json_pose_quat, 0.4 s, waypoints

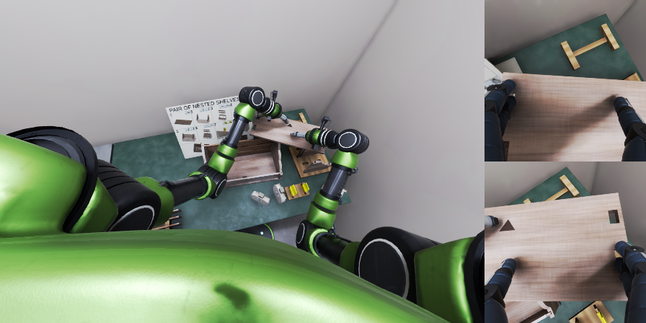R 556 -196 234, 52 2 -85, -6 -100 -6, 126, tips 0 -72 145, 12 71 147, -12 71 147. L 638 -19 232, 44 -12 -89, -13 -99 7, 126, tips 0 72 146, 12 -71 147, -12 -71 147. Base. Camera 94 12 861, 41 9 -91, 21 -98 0
{"right": {"position": [0.556, -0.196, 0.234], "rotation": [0.022, -0.962, 0.037, -0.270], "gripper": 0.126, "thumb": [0.000, -0.072, 0.145], "index": [0.012, 0.071, 0.147], "middle": [-0.012, 0.071, 0.147]}, "left": {"position": [0.638, -0.019, 0.232], "rotation": [0.048, 0.971, -0.053, 0.228], "gripper": 0.126, "thumb": [0.000, 0.072, 0.146], "index": [0.012, -0.071, 0.147], "middle": [-0.012, -0.071, 0.147]}, "base": [0.000, 0.000, 0.000]}

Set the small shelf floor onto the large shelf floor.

{"right": {"position": [0.556, -0.198, 0.234], "rotation": [0.016, -0.962, 0.038, -0.269], "middle": [-0.012, 0.092, 0.137]}, "left": {"position": [0.640, -0.015, 0.232], "rotation": [0.042, 0.971, -0.055, 0.228], "thumb": [0.000, 0.072, 0.145], "index": [0.012, -0.070, 0.147], "middle": [-0.012, -0.092, 0.136]}, "base": [-0.015, 0.009, -0.012]}
